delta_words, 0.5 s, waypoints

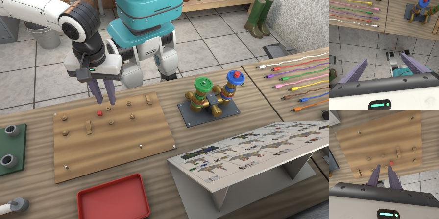R -153 491 361, 1 100 0, -100 1 6, 29. L 320 251 745, 0 100 0, -82 0 -57, 128. Base. Camera 1429, 5 83 56, 100 -6 0

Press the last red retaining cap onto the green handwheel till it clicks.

R left 35 down 40 near 6 cw 3 L right 0 tipaway 0 B500500500
